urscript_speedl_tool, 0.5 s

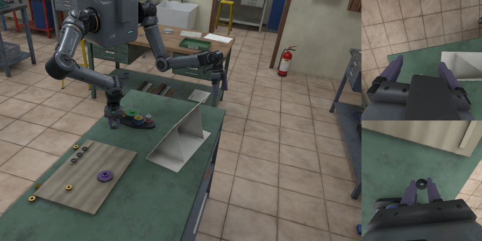R -293 954 1387, 0 100 0, -99 0 -12, 28. L 311 805 1622, 27 94 -21, -61 0 -79, 94. Base. Camera 1031, 4 54 84, 100 -8 0

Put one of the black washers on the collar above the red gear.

speedl(in_tool([-0.128, -0.200, -0.059, 0.00, 0.00, 0.00]), a=5) # right
rq_move(254) # right
speedl(in_tool([0.000, 0.000, 0.000, 0.00, 0.00, 0.00]), a=5) # left
rq_move(0) # left
set_base([0.000, 0.000, 0.000])
